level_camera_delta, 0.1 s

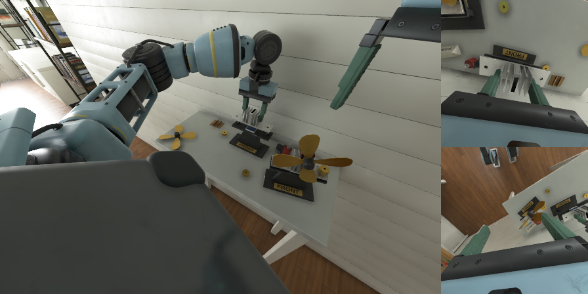R 203 98 143, 0 100 0, -60 0 80, 110. L 118 299 461, 0 100 -1, -83 1 56, 54. Base. Head 53 45. Camera 1259, 0 71 71, 100 0 0

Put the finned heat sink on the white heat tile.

R499499500500500500500 L508499504501501500488
